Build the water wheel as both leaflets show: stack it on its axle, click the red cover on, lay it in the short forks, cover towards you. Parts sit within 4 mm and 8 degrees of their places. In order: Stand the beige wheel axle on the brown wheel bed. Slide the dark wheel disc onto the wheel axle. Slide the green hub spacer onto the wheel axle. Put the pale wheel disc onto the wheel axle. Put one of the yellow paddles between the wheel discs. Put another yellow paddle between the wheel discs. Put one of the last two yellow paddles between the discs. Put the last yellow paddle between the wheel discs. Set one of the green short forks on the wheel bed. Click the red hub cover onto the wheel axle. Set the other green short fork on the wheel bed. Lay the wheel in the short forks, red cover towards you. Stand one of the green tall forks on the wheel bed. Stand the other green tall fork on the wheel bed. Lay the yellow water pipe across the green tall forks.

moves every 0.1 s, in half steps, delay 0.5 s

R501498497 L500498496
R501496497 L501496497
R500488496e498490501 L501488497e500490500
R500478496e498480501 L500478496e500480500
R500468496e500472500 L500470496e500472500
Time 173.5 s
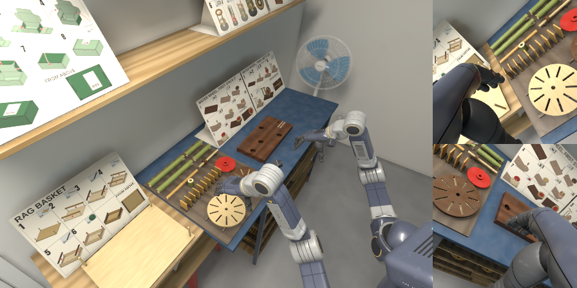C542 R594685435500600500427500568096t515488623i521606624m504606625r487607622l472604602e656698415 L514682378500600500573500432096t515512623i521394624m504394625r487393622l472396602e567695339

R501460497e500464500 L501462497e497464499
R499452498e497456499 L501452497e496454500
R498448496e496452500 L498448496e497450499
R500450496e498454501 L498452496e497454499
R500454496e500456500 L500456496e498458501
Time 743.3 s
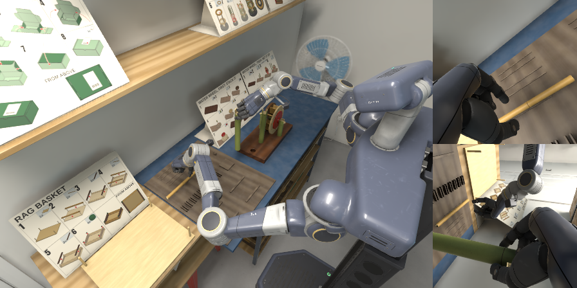C542 R522664476432565533456500410013t516525624i516563626m506544567r490542559l478541554e640649495 L460718440500600500579500438015t515474624i515432625m506457575r490460567l479461560e497670345

L498510501
hold
hold
hold
hold
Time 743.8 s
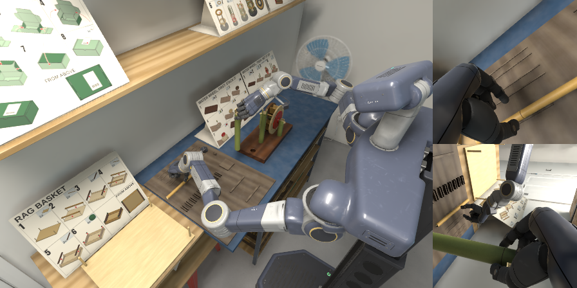C542 R522664476432565533456500410013t516525624i516563626m506544567r490542559l478541554e640649495 L454732445500600500579500438015t515474624i515432625m506457575r490460567l479461560e499674353

L501508497
L504520498
L504530498
L502532499
L502528499
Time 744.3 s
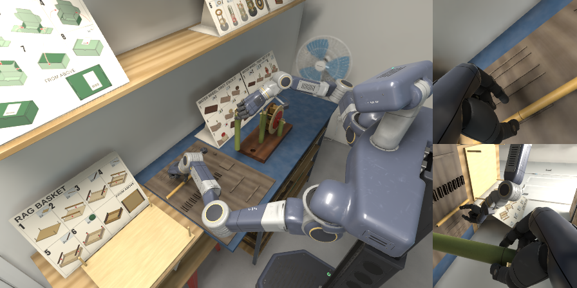C542 R522664476432565533456500410013t516525624i516563626m506544567r490542559l478541554e640649495 L453733445500600500579500438015t515474624i515432625m506457575r490460567l479461560e500675354

L502520499
L501510497
L503502496
Lt500495500i500503500
Lt500495500i500504500
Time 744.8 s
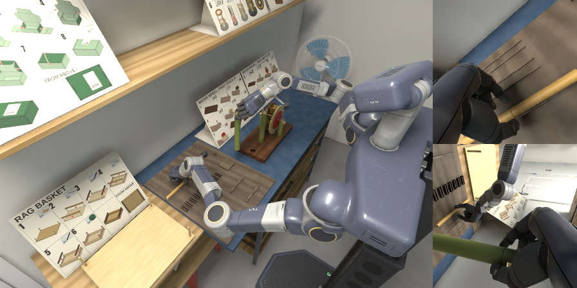C542 R522664476432565533456500410013t516525624i516563626m506544567r490542559l478541554e640649495 L454740446500600500579500438015t515474624i515432625m506457575r490460567l479461560e501678355

Lt500495500i500504500
Lt500494500i500504500
Li501504500
Lt500494499i501504500
Lt500493499i501504500
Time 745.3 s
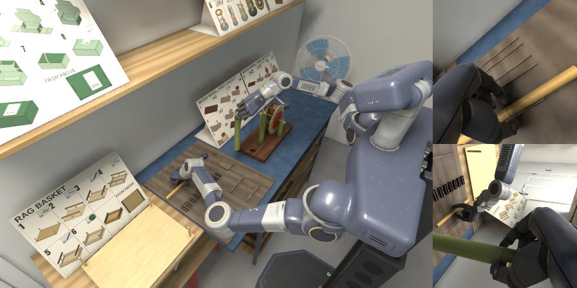C542 R523664476432565533456500410013t516525624i516563626m506544567r490542559l478541554e640649495 L454742446500600500579500438013t515473625i515434625m506457575r490460567l479461560e502679355

Li500504500
Lt500498499i500502499m500500499r500500499
L501502497t501494498i501506498m500500497r500500497l500499498
Lt501493498l501500497
Li501506498m500500497r500500497l501500497
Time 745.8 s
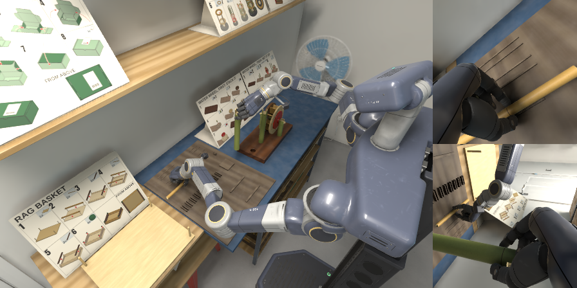C542 R523664476432565533456500410013t516525624i516563626m506544567r490542559l478541554e640649495 L454742446500600500579500438004t515467625i516439625m506457575r490460567l479461560e502679356

Lm500500497r500500497l501499497
Lt500493498m500500497r500500497l501500498
Lm500500497r500500497l500500498
L501500497m500500497r500500497l500500498
L501488497
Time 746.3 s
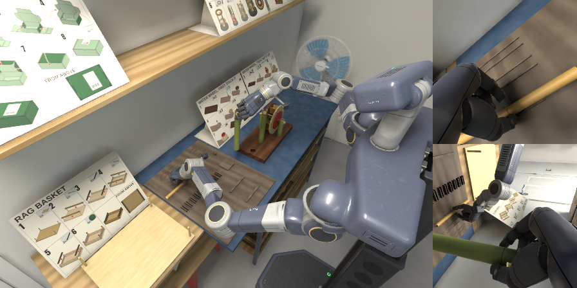C542 R523664476432565533456500410013t516525624i516563626m506544567r490542559l478541554e640649495 L454742446500600500579500438002t515466624i516441625m506457572r490460564l479461558e502679356

L501472497t501493498m500500497r500499498l500499498
L503446496e488474493
L506426495
L515414489500502500500m500499499r499499499l500499499
L524412480500504500500
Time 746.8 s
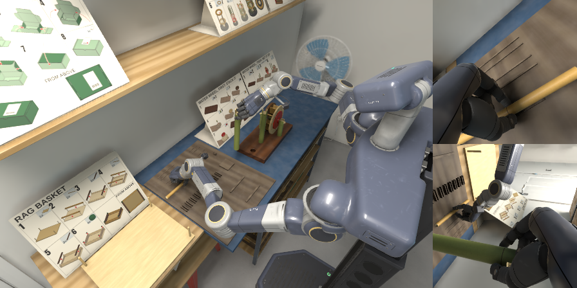C542 R522664476432565533456500410013t516525624i516563626m506544567r490542559l478541554e640649495 L454742446500600500579500438002t515466624i516441625m507456567r490460559l479460554e502679356

L533412471500506500500e484470466
L541414465499506498500e484464461
L547414460497508499500
L548414457498508501500
L548414457499508498500
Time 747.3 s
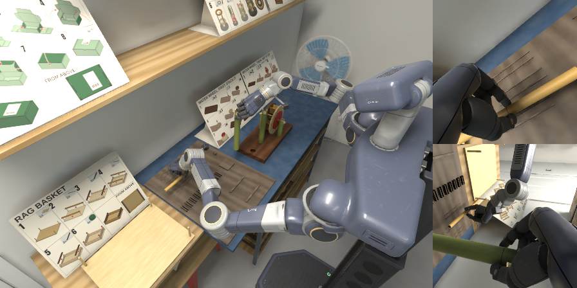C542 R522664476432565533456500410013t516525624i516563626m506544567r490542559l478541554e640649495 L456724444500600501578501438002t515466624i516441625m507456565r490459558l478459552e499673352

L549416459499508498500e493462466
L549416459499510498500
Rt501505499 L547416460499508498500
L546420461499508498500
L541428465499508498500
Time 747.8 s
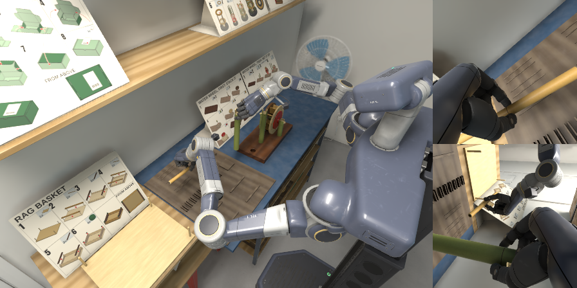C542 R522664476432565533456500410013t516525624i516563626m506544567r490542559l478541554e640649495 L467700434499600500574501433002t515466624i516441625m507455564r490458557l478459552e495665339

L530448475e499472489
L519470484500504500500e500476496
L510486493e500488500
Le500498504
L502496499499500498500
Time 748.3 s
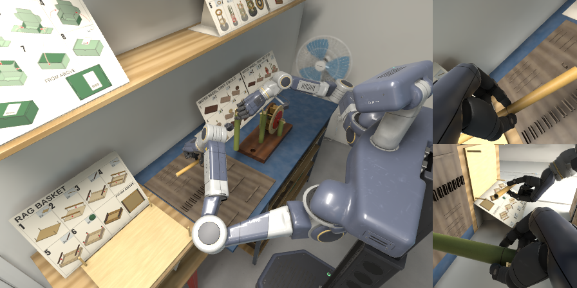C542 R522664476432565533456500410014t516525624i516563626m506544567r490542559l478541554e640649495 L480678423499600500568500427002t515466624i516441625m507455564r490458557l478459552e494655331

hold
hold
hold
hold
L501500497 B499496500
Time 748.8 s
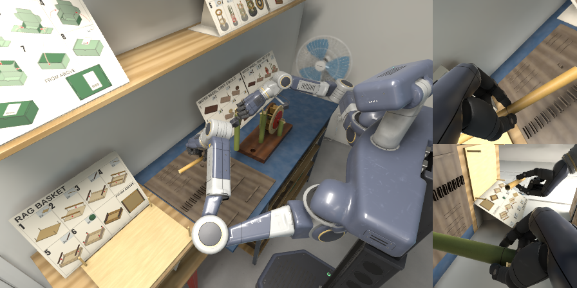C542 R522664476432565533456500410014t516525624i516563626m506544567r490542559l478541554e640648495 L483672421500600500567500425002t515466624i516441625m507455564r490458557l478459552e494651328

B497485500
B494470500
B491458500
L517494512499500503500 B489451500
B489449499
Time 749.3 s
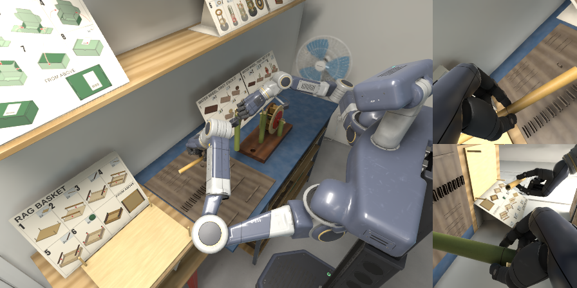C542 R522664476432565533456500410014t516525624i516563626m506544567r490542559l478541554e640648495 L483672421500600500567500426002t515466624i516441625m507455564r490458557l478459552e494651328

B490454500
B493464500
B496478500
hold
hold
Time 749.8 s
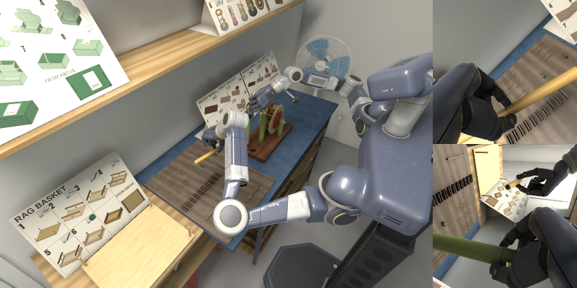C542 R539664490432565533456500410014t517525624i516563626m506544567r490542559l478541554e654649506 L500672435500600499567500425002t515466624i516441625m507455564r490458557l478459552e507651340

hold
Rt499505499
hold
hold
hold
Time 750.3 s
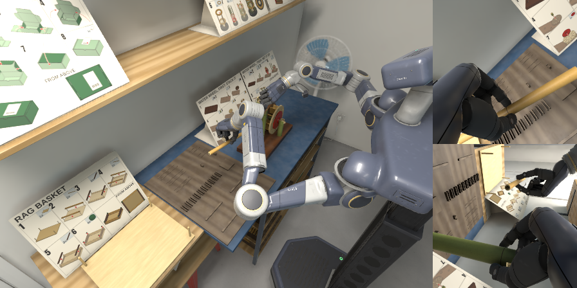C542 R549664499432565533456500410014t516525624i516563626m506544567r490542559l478541554e666648518 L510672444500600499567500426002t515466624i516441625m507455564r490458557l478459552e521651351

hold
hold
hold
R501508497t500507499i501492498
R500522496498502501500t500511498i501488496m500500499
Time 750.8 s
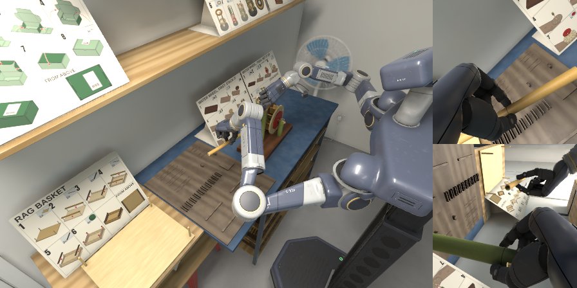C542 R549664499432565533456500410014t516525624i516563626m506544567r490542559l478541554e666648517 L510672443500600500567500426002t515466624i516441625m507455564r490458557l478459552e520651351

R498542492498506501500t501513497i502486495m500501498r500500498l500500499
R496560491499508503500t501515497i502486496r500501498l500501498e504524498
R495566489497508504500m500501498r500501498e505526497
R495564489496506502500t501515496m500500498r500501498
R496548491498506501500t501516496i502484495
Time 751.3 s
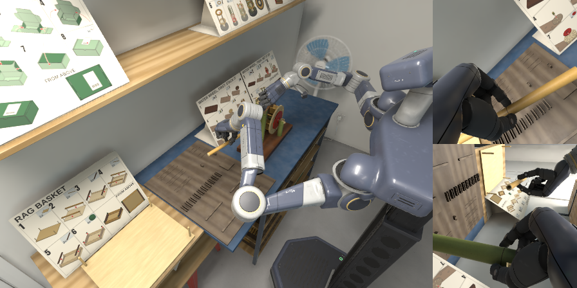C542 R549665498432565533456500410013t516525624i516563626m506544567r490542559l478541554e666649517 L510672443500600500567500426002t515466624i516441625m507455564r490458557l478459552e520651351

R498528492t501514496i502486495
R502512495
hold
R502498499l500500499
hold
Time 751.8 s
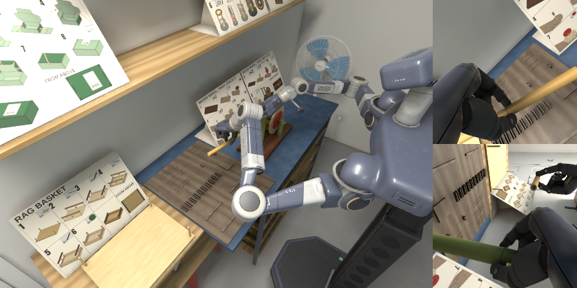C542 R547682496433565536450497413013t516526624i515563626m506545563r490543556l478542552e667656517 L510672443500600500567500426002t515466624i516441625m507455564r490458557l478459552e520651351

hold
hold
R502500499
hold
hold
